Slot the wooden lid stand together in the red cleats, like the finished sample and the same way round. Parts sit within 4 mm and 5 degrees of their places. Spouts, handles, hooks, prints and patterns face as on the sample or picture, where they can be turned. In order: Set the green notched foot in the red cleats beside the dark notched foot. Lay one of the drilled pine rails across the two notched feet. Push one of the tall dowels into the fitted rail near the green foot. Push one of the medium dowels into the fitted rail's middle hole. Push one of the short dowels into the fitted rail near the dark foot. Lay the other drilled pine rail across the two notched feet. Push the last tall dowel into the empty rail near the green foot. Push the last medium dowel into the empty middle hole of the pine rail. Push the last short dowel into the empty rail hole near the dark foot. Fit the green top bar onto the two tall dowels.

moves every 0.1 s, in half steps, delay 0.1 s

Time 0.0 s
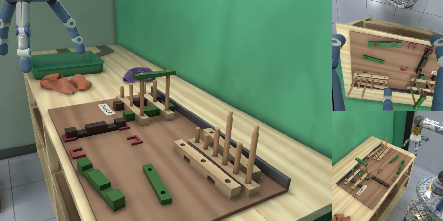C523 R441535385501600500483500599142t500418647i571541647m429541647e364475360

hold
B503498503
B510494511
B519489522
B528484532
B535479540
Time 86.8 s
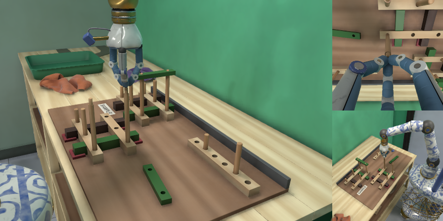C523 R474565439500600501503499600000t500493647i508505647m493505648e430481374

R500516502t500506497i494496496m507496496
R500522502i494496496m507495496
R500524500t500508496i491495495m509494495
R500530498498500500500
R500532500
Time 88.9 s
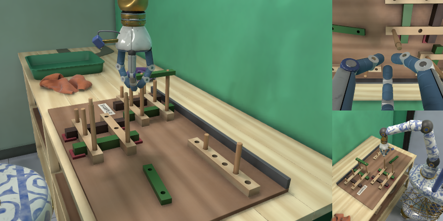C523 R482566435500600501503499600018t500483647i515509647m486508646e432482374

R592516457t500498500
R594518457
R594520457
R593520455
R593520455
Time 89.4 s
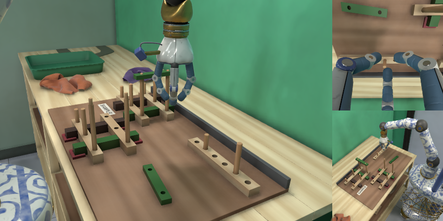C523 R508571424500600500503500600025t500479647i518511646m482510647e445488374

R592520457
R592522457
R592524457
R590526459
R576530465
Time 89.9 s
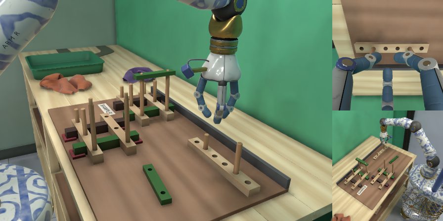C523 R533577412500600500503500600025t500479647i518511646m482510647e461499374

R563534470
R540534481
R519532492
R506520497
hold
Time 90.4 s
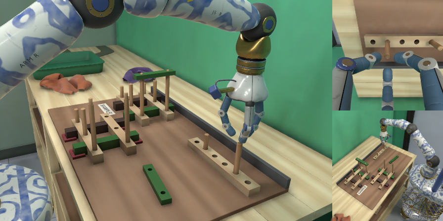C523 R545585406500600500503500600025t500479647i518511646m482510647e472510373

hold
hold
hold
R500516500
R500534500
R500538500
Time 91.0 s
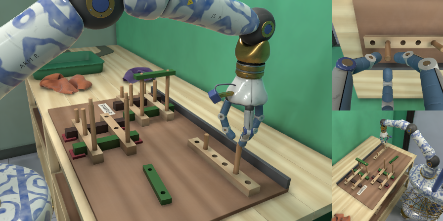C523 R545588406501600500503500600025t500479647i518511646m482510647e472511373

R500530500
R500518500
hold
hold
hold
hold
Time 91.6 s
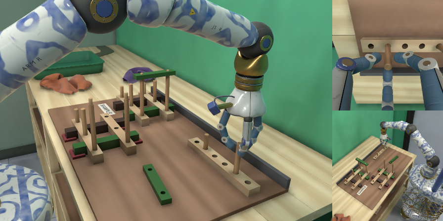C523 R545594406501600500503500600025t500479647i518511646m482510647e473513374

Rt500503500i498499500m502499500
Rt500505500i496498500m504497500
Rt500505500
Rt500505500i496497500m505497500
Rt500505500i496497500m505498500
Rt500505500i496497500m505498500
Rt500504500i496498500m505498500
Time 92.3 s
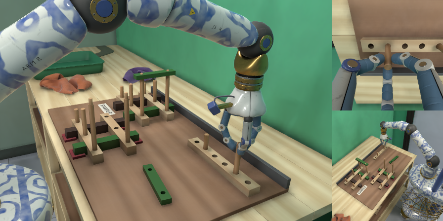C523 R545593406501600500503500600013t500486647i513508647m487507647e473513374

Rt500506497i493496496m507496496
Rt500515491i481489487m520488486
Rt500522486i473484479m527484478
R500496500t500519488i477487483m524486482
R500482500i477487483m524486482
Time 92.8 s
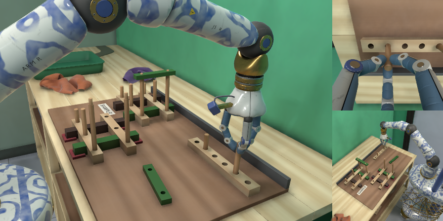C523 R545594406501600500503500600007t500490646i511506646m490506646e473513374

R498464500t500519488i476487482m525485481
R493456507i475486481m525485480
R482458518
R463464541t500520487m526484479
R443472561
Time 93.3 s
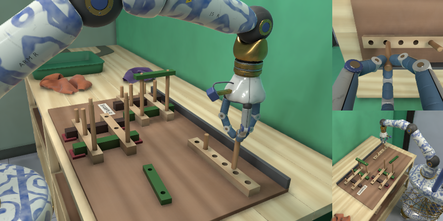C523 R544585408501600500503500600007t500490646i510506646m490506646e470509374

R432480570
R430488573i474486480
R428490575t500521487m527484478
R426492573
R422492570
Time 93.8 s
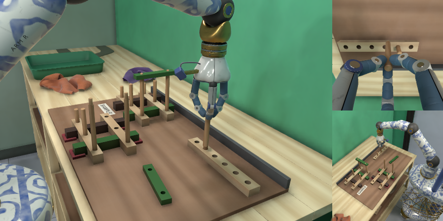C523 R526580427501600500503500600007t500490646i510506646m490506646e460501380

R419492566
R416492560
R414492554
R409492549
R407492545
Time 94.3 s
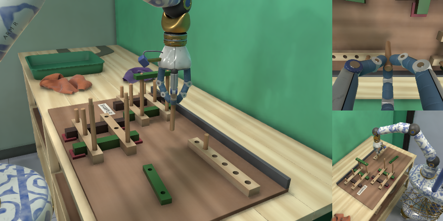C523 R503578444501600500503500600007t500490646i510506646m490506646e450495386

R406492539
R404494538
R405498535
R409506531
R419516528
